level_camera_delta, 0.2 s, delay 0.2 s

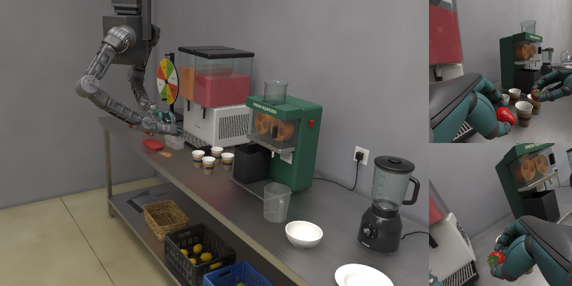R -185 735 2208, 28 52 81, 96 -11 -26, 24, tips 15 27 125, 24 66 125, 6 66 125, -10 40 64. L -241 738 2329, 35 75 -57, -92 38 -8, 25, tips 15 -26 124, 24 -67 126, 6 -66 125, -10 -41 65. Base. Camera 941, 2 34 94, 100 -5 0

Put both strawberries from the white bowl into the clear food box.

R501500499500500500497t500502499i500499500m500499499r500500499 L500500500500500500496t500497500i500502499m500501499r500500500 B447554500
